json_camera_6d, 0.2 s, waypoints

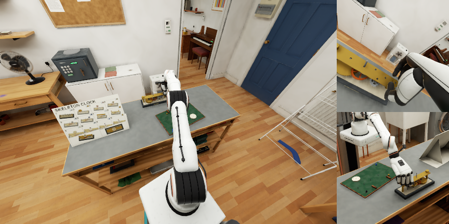R -49 -199 1171, 1 70 72, -31 -68 66, 12, tips 28 43 154, 25 91 157, 9 62 106, -14 57 94, -31 55 85. Camera 783, 0 -70 -72
{"arm": {"position": [-0.049, -0.199, 1.171], "rotation": [-0.950, 0.227, -0.212, -0.311, -0.680, 0.664], "gripper": 0.012, "thumb": [0.028, 0.043, 0.154], "index": [0.025, 0.091, 0.157], "middle": [0.009, 0.062, 0.106], "ring": [-0.014, 0.057, 0.094], "little": [-0.031, 0.055, 0.085]}}

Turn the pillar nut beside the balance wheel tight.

{"arm": {"position": [-0.038, -0.198, 1.169], "rotation": [-0.951, 0.228, -0.208, -0.308, -0.679, 0.666], "gripper": 0.013, "thumb": [0.024, 0.043, 0.155], "index": [0.025, 0.091, 0.157], "middle": [0.009, 0.062, 0.105], "ring": [-0.014, 0.057, 0.094], "little": [-0.030, 0.055, 0.084]}}
